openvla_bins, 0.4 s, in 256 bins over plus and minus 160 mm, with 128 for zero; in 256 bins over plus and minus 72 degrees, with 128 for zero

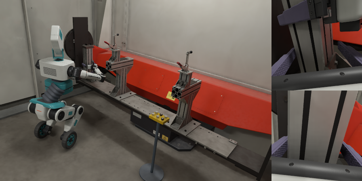R -646 -362 2723, -58 -37 73, 81 -18 55, 128. L -638 -254 2709, 27 -39 88, 96 17 -22, 128. Base. Camera 1043, 7 -91 -41

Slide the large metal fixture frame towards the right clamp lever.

133 127 131 128 128 128 255 132 127 131 129 129 129 255 128 128 128
